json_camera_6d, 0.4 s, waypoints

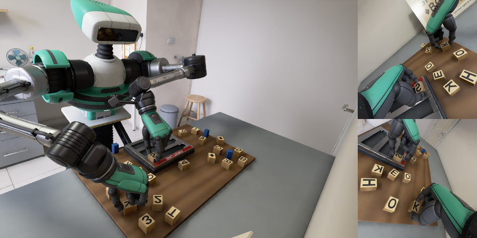R -120 204 485, -11 91 41, 88 -10 46, 15, tips 15 26 125, 15 68 126, 6 43 74, -10 40 66, -21 39 60. L -83 115 643, -11 91 39, -72 -34 60, 13, tips 14 -28 124, 15 -68 125, 7 -45 63, -10 -43 56, -22 -42 51. Base. Camera 429, 10 -91 -41
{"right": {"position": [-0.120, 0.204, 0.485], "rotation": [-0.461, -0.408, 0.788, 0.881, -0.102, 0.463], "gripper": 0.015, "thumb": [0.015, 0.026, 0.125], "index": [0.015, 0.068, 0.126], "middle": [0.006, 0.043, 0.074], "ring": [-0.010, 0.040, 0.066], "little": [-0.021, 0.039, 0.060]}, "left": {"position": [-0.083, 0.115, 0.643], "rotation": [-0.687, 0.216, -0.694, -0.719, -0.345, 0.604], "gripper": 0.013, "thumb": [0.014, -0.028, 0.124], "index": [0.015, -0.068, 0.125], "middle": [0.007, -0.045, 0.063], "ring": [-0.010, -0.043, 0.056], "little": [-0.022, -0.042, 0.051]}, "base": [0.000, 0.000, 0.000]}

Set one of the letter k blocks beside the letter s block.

{"right": {"position": [-0.120, 0.204, 0.484], "rotation": [-0.461, -0.409, 0.788, 0.881, -0.102, 0.463], "gripper": 0.000, "thumb": [0.016, 0.043, 0.120], "index": [0.017, 0.052, 0.121], "middle": [0.006, 0.043, 0.071], "ring": [-0.010, 0.040, 0.063], "little": [-0.020, 0.039, 0.057]}, "left": {"position": [-0.083, 0.117, 0.643], "rotation": [-0.688, 0.219, -0.692, -0.717, -0.357, 0.599], "gripper": 0.017, "thumb": [0.015, -0.026, 0.124], "index": [0.015, -0.072, 0.125], "middle": [0.007, -0.045, 0.063], "ring": [-0.010, -0.042, 0.056], "little": [-0.022, -0.042, 0.051]}, "base": [0.000, 0.000, 0.000]}
